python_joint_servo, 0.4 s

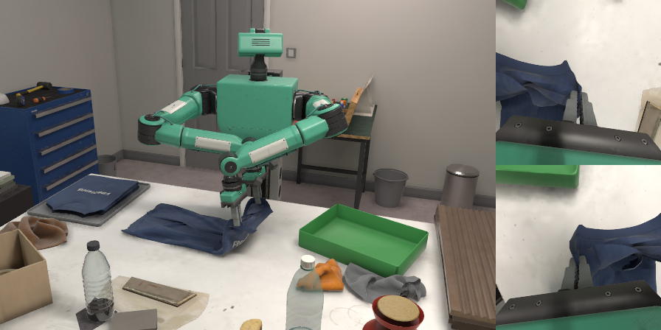R joints 86 12 -99 111 -101 72 22, 433 87 945, 3 19 -98, 98 -19 -1, 4. L joints 99 14 -115 85 -85 76 -33, 626 53 947, 4 15 -99, 98 -20 1, 6. Torso joints 673. Base. Camera 2000 385 1687, -91 -20 -35, -22 98 2
right.servo_j([1.499, 0.216, -1.723, 1.943, -1.768, 1.261, 0.380])
right.gripper.move(0.004)
left.servo_j([1.725, 0.250, -1.999, 1.485, -1.477, 1.328, -0.569])
left.gripper.move(0.006)
torso.move(0.673)
base.move(0.000, 0.000, 0.000)

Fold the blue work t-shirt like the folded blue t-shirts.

right.servo_j([1.548, 0.377, -1.656, 2.102, -1.721, 1.259, 0.370])
right.gripper.move(0.001)
left.servo_j([1.784, 0.144, -1.955, 1.447, -1.423, 1.432, -0.520])
left.gripper.move(0.007)
